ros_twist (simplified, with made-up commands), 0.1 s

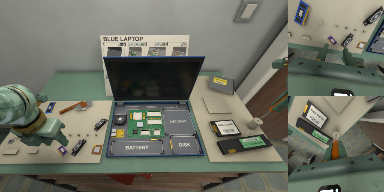R 420 -475 158, 1 0 -100, 83 -56 1, 16. L 333 296 82, 0 0 -100, -5 -100 0, 47. Base. Head -1 47. Camera 151 -1 508, 68 -1 -73, -1 -100 0

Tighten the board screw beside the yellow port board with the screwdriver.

right_twist: {linear: {x: 0.000, y: 0.001, z: 0.027}, angular: {x: 0.00, y: 0.00, z: 0.00}}
right_gripper: {position: 0.010}
left_twist: {linear: {x: 0.000, y: 0.000, z: 0.000}, angular: {x: 0.00, y: 0.00, z: 0.00}}
left_gripper: {position: 0.047}
cmd_vel: {linear: {x: 0.000, y: 0.000}, angular: {z: 0.00}}
head: {pan: 0.00, tilt: 0.00}
